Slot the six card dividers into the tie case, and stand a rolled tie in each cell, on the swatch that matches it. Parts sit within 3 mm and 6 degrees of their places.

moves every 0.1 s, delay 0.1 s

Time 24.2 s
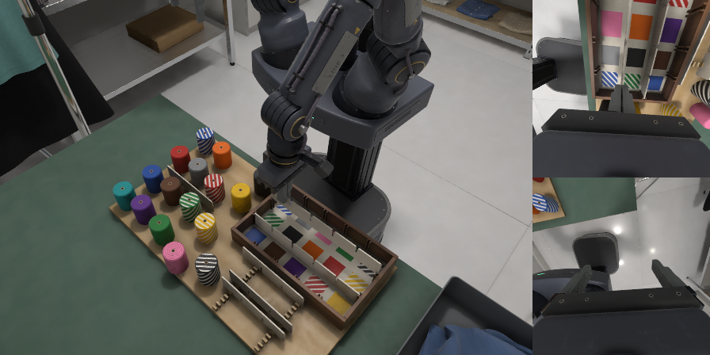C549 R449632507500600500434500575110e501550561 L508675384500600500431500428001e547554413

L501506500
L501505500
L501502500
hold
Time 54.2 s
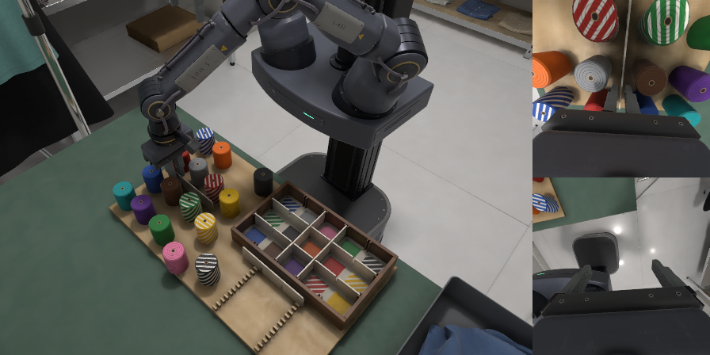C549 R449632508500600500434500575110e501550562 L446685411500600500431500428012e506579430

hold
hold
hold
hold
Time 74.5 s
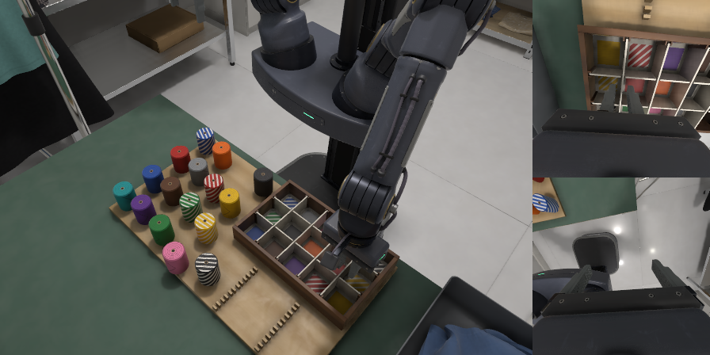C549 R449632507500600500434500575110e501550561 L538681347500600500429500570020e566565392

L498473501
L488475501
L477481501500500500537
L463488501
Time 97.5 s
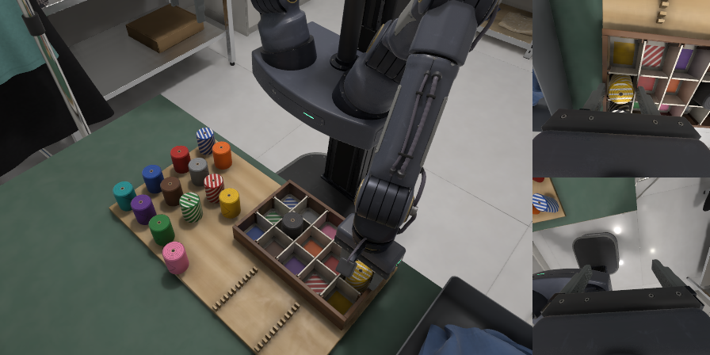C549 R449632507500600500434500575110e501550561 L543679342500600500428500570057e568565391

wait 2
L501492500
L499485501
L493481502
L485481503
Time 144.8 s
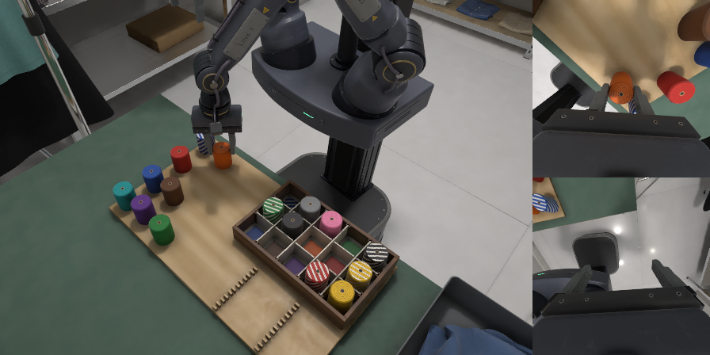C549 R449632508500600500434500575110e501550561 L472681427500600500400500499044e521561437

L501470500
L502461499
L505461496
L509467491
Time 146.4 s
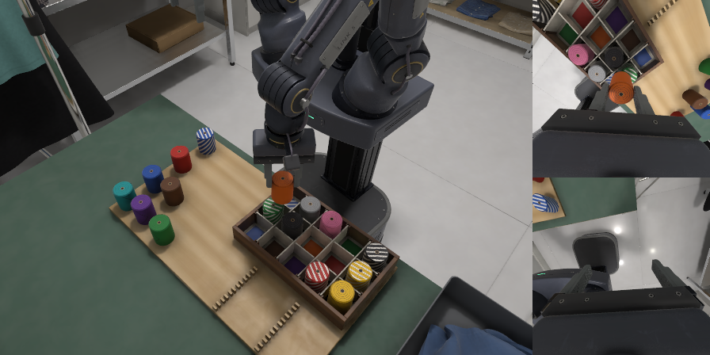C549 R449632507500600500434500575110e501550561 L511658377500600500400500499044e557550416

L530505465
L523508473
L515510483
L507509493
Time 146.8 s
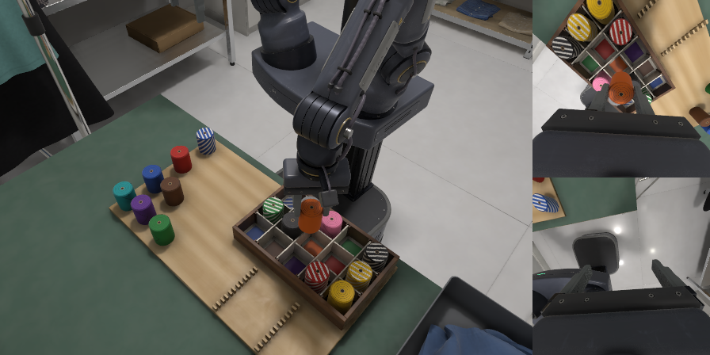C549 R449632507500600500434500575110e501550561 L522661363500600500400500499044e558553411

L502505499
hold
hold
hold
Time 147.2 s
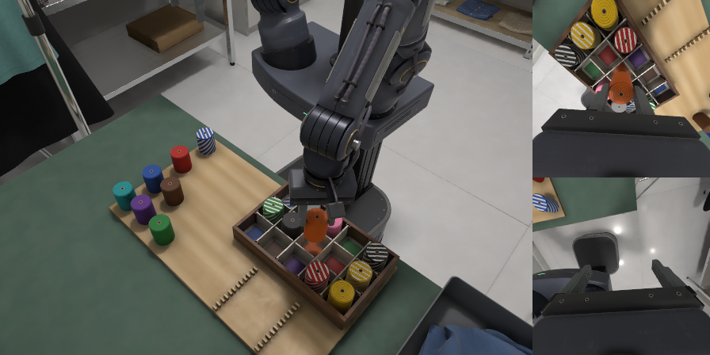C549 R449632507500600500434500575110e501550562 L523663362500600500400500499044e557553410

hold
hold
L500499501
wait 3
L501505500
L501511500
L501521500
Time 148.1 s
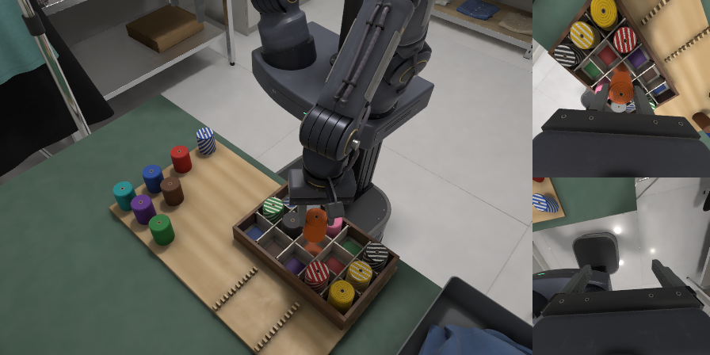C549 R449632507500600500434500575110e501550561 L523665362500600500400500499044e556554409

L501527500
L501526500
L501521501
L501514501
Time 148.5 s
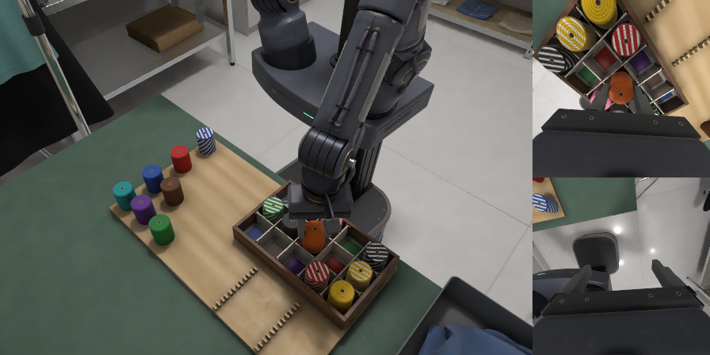C549 R449632507500600500434500575110e501550561 L523676361500600500400500499044e551558404

L501509501500500500513
L500504500
hold
hold
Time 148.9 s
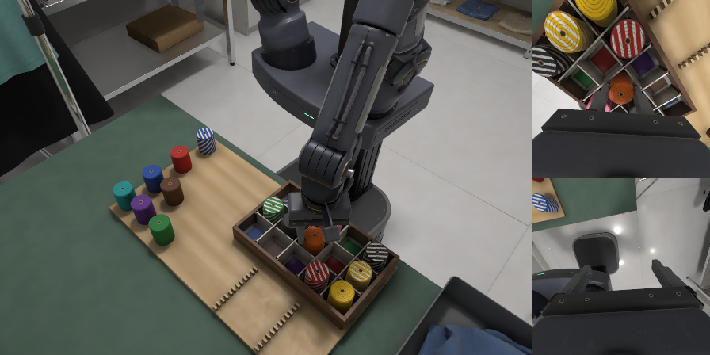C549 R449632507500600500434500575110e501550562 L523679361500600500400500499044e550560403

hold
hold
L501499501
hold
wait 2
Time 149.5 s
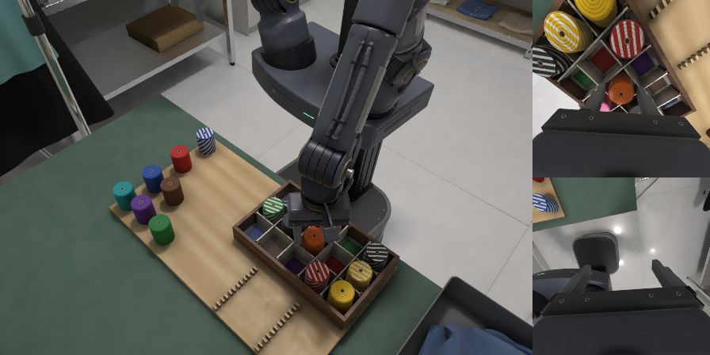C549 R449632507500600500434500575110e501550561 L523679362500600500400500499057e550560403

L501493501
L500486501
L494481501
L484480502
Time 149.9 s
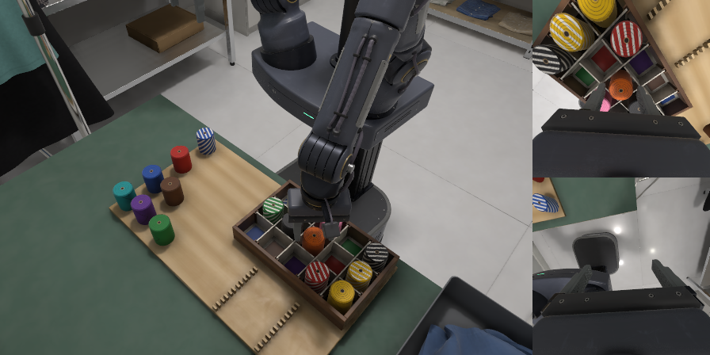C549 R449632507500600500434500575110e501550562 L522674362500600500400500499057e551557405

L469484504
L456490505
L448495506
L447498507
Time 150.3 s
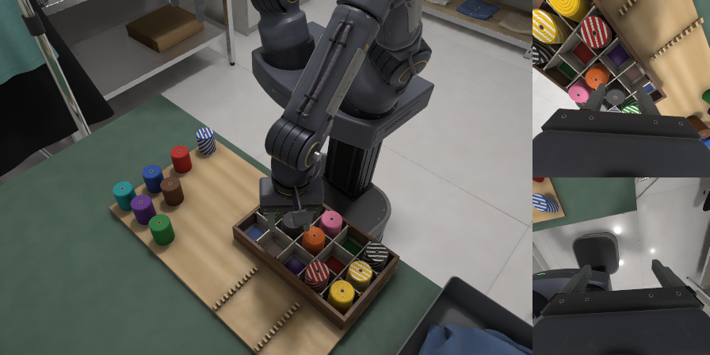C549 R449632507500600500434500575110e501550561 L505670364500600500400500499057e543559408

L446500507
L446500507
L447499506
L447499506
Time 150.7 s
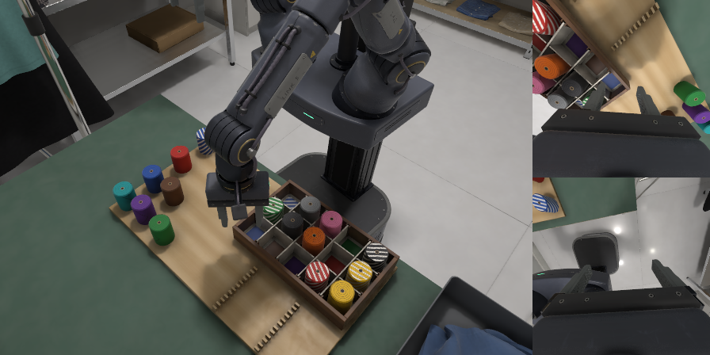C549 R449632507500600500434500575110e501550562 L481670367501600500400501499057e529566409

L447499506
L448500506
L449501506
L451502506
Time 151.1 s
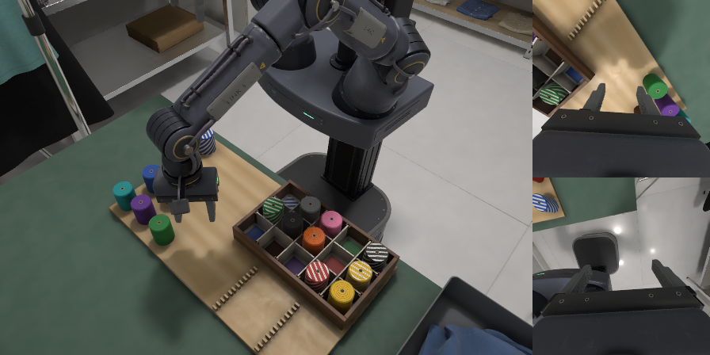C549 R449632507500600500434500575110e501550562 L458670370501600500400501499057e516578411

L458505505
L467509504
L482510502
L493508501
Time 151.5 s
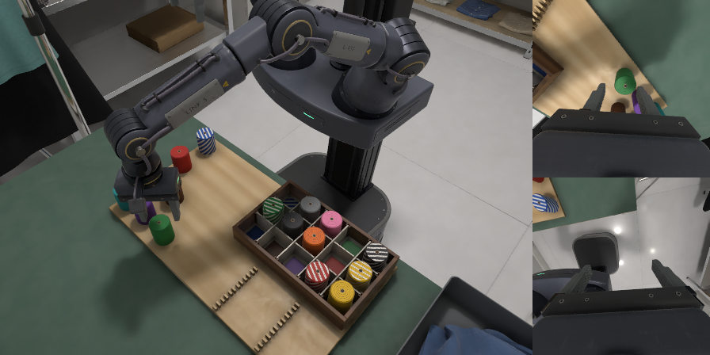C549 R449632508500600500434500575110e501550562 L443674372501600500400501499057e507591411

L498504500
hold
hold
hold
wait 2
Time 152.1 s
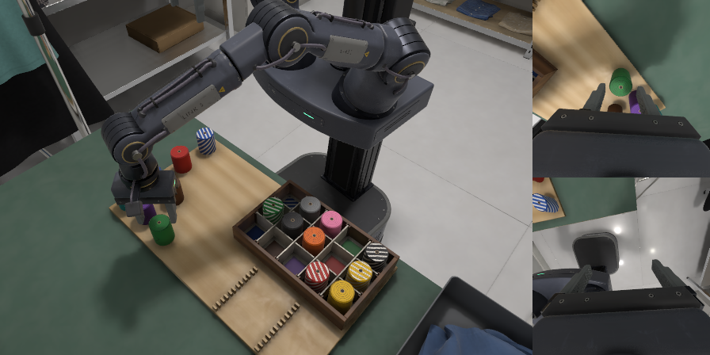C549 R449632508500600500434500575110e501550562 L442675372500600500400500499057e506592411

hold
L502500499
hold
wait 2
L501505500
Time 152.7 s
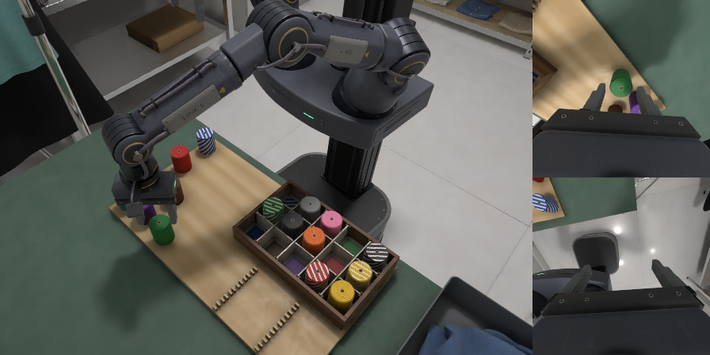C549 R449632508500600500434500575110e501550562 L443675372500600500400500499057e506592411

L502511500
L502513500
L501511500
L501506501
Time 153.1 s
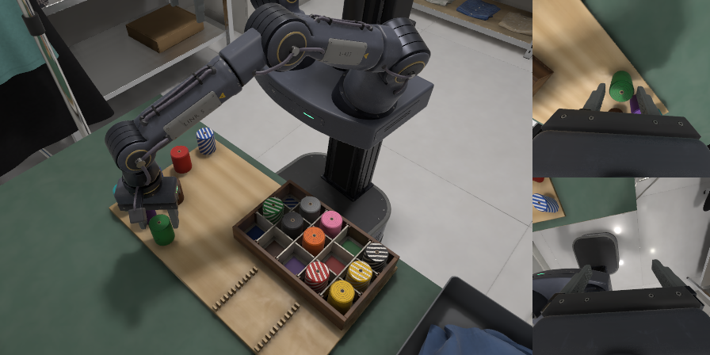C549 R449632508500600500434500575110e501550562 L443680372500600500400500499057e506594411

hold
L501499500
L501499500500500501483
hold
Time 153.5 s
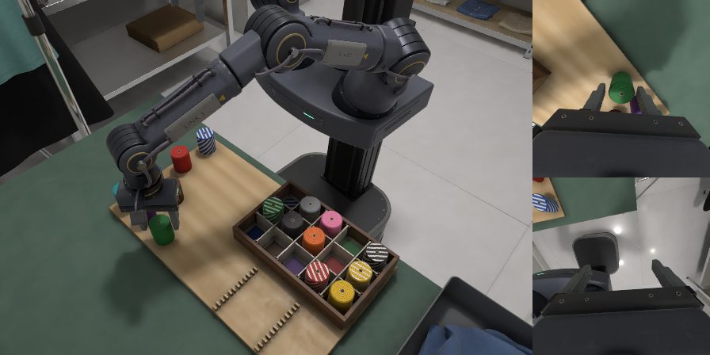C549 R449632508500600500434500575110e501550562 L443681372500600500400500499057e505594410

hold
L501499500
hold
hold
L501499500500500500495
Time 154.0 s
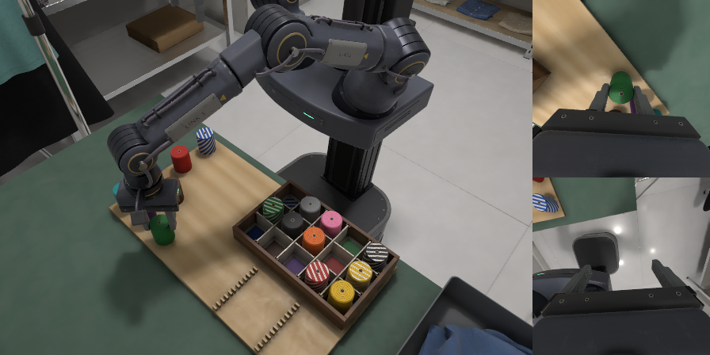C549 R449632508500600500434500575110e501550562 L443681372500600500400500499044e506594410

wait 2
L501492500
L501484500
L501471500
L502462500
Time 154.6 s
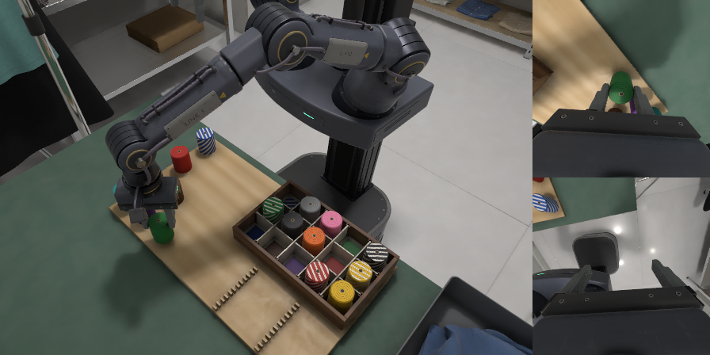C549 R449632508500600500434500575110e501550562 L443678372500600500400500499044e506593411

L505461501
L510466500
L525476499
L541483497
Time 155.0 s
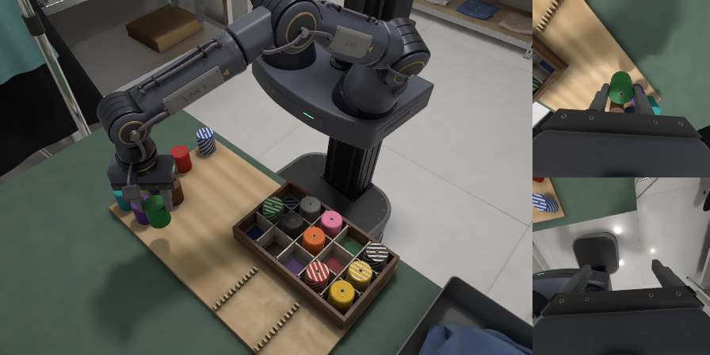C549 R449632508500600500434500575110e501550562 L446661372499600500400499499044e512581412

L551491496
L554496496
L554499496
L554499496
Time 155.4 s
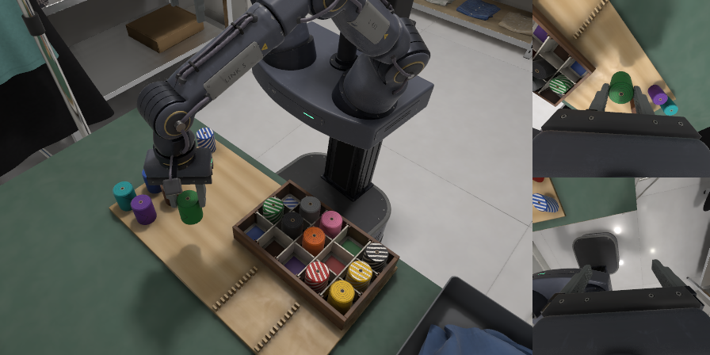C549 R449632508500600500434500575110e501550562 L467658370499600500400499499044e527566412

L555499496
L556499497
L554500496
L554500496
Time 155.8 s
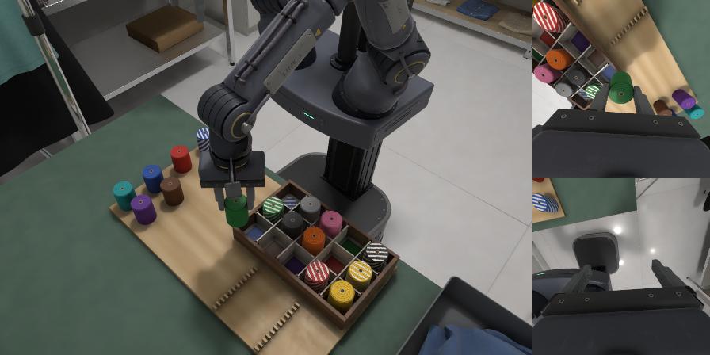C549 R449632507500600500434500575110e501550562 L490658367499600500400499499044e542557412

L555499496
L556499496
L555499496
L553500496
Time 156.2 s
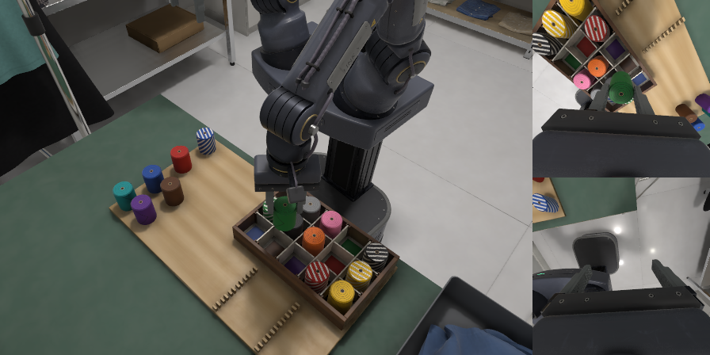C549 R449632507500600500434500575110e501550561 L514658365499600500400499499044e557552412

L553501496
L551502497
L543505498
L532508499
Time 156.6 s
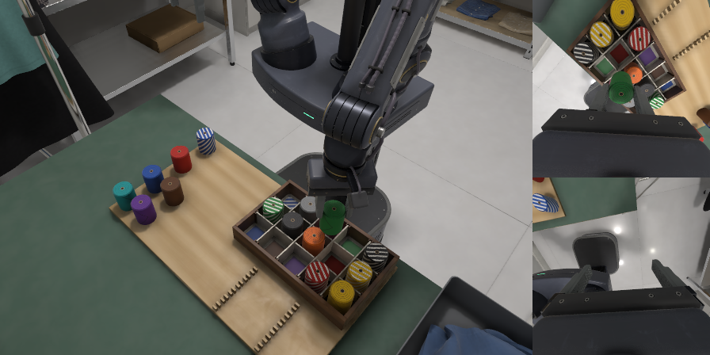C549 R449632507500600500434500575110e501550561 L536659363499600500400499499044e568550413

L521509499
L510508499
L503505500
hold
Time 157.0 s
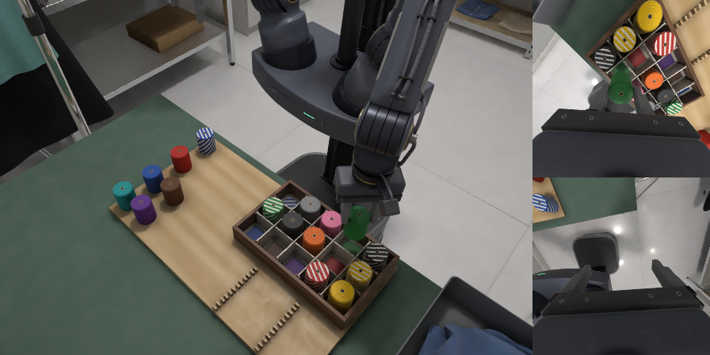C549 R449632507500600500434500575110e501550561 L543663362500600500400500499044e570550412

hold
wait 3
L499499501
hold
hold
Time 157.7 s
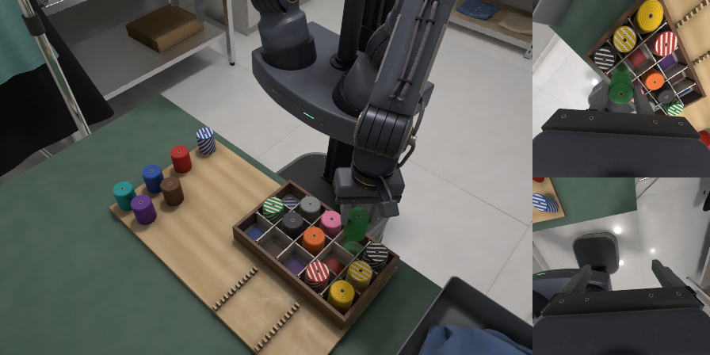C549 R449632507500600500434500575110e501550561 L543663362500600500400500499044e569550412

hold
L501505501
L501512500
L501521500
L501527500
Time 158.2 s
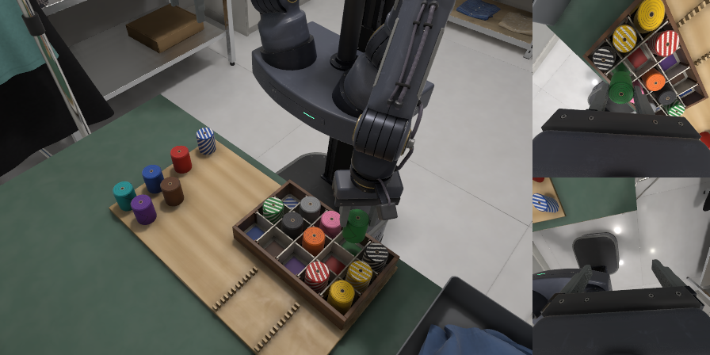C549 R449632507500600500434500575110e501550561 L543667362500600500400500499044e566552409

L501526500499500500500
L500521501
L500515501
L500509501500500500513
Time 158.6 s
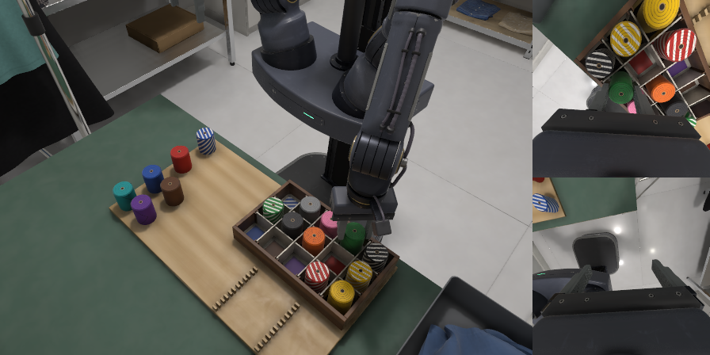C549 R449632507500600500434500575110e501550561 L543678362500600500400500499044e561556404

L501503501
hold
hold
hold
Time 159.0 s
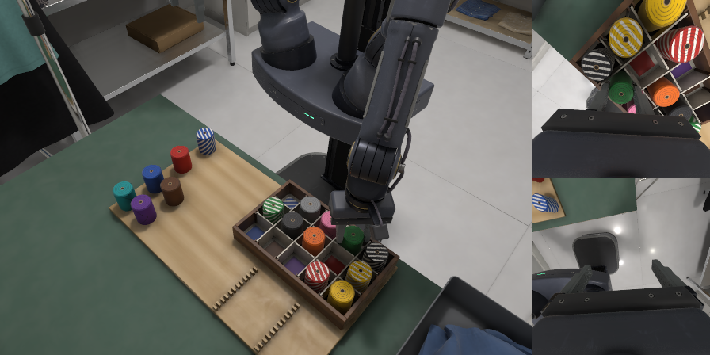C549 R449632507500600500434500575110e501550561 L543679362500600500400500499049e561556403

L501500500
hold
hold
hold
L500492501
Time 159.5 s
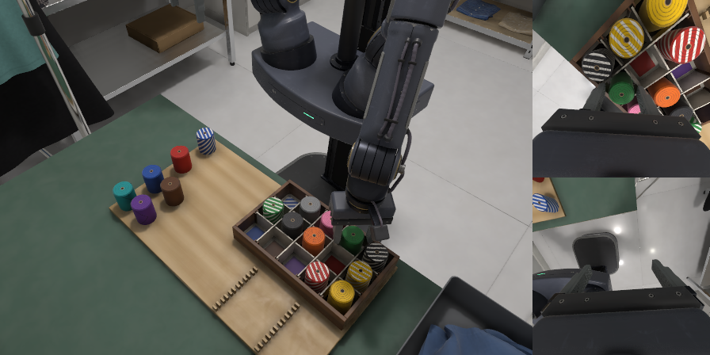C549 R449632507500600500434500575110e501550561 L543679362500600500400500499057e561556403

L499485501
L494481503
L485481506
L471484511
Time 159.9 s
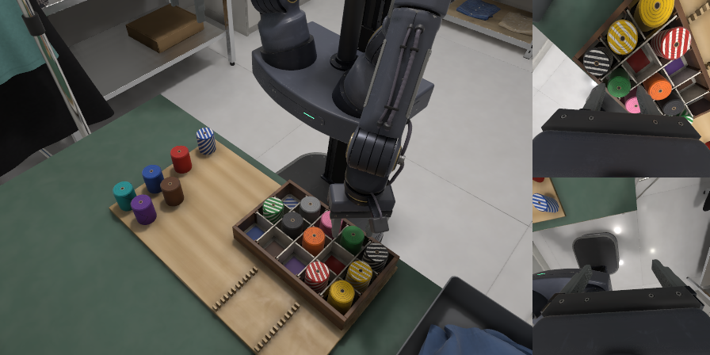C549 R449632507500600500434500575110e501550561 L540672363500600500400500499057e563553408

L457490516
L451496518
L449498519
L449499519
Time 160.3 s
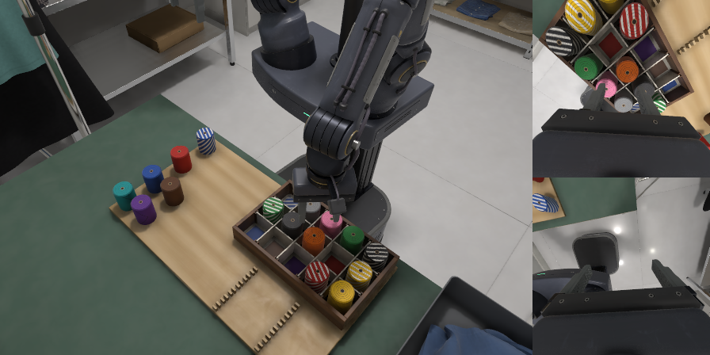C549 R449632507500600500434500575110e501550561 L523670369500600500400500499057e557553411

L449499519
L449500519
L450500518
L451499518
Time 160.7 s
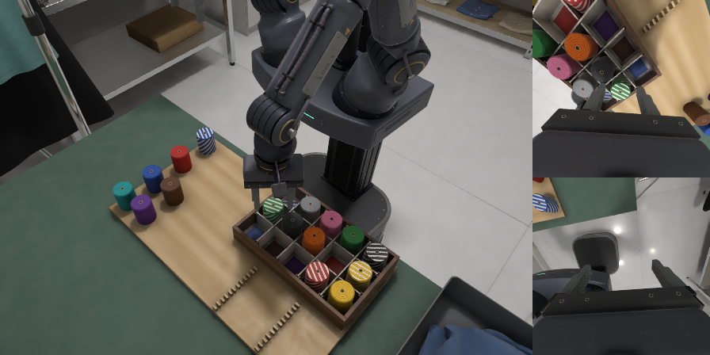C549 R449632507500600500434500575110e501550561 L497670379500600500400500499057e540556415

L450499519
L449499518
L450499518
L449499518
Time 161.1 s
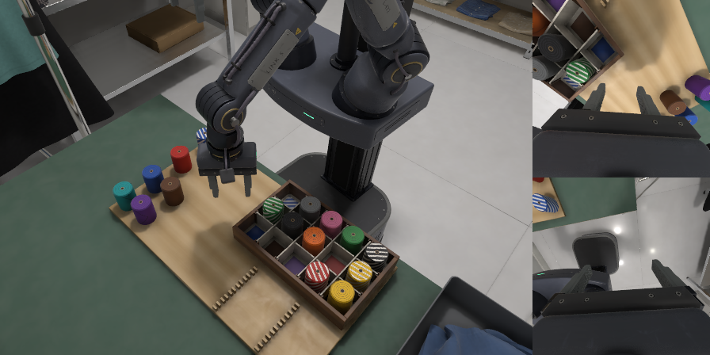C549 R449632507500600500434500575110e501550562 L475670387500600500400500499057e527562419

L449500518
L450501518
L453502517
L461505514
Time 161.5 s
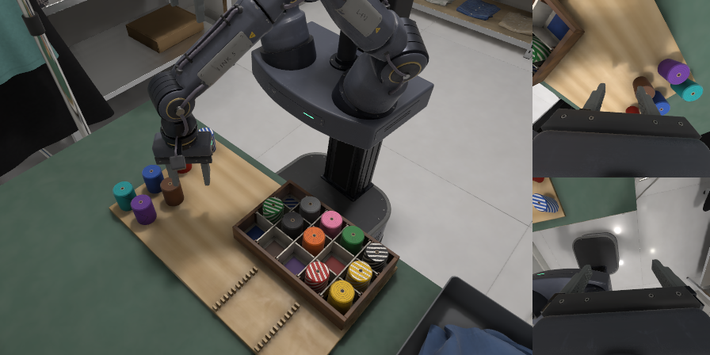C549 R449632508500600500434500575110e501550562 L456670394500600500400500499057e517569423

L470509511
L483510506
L493509503
L498505500
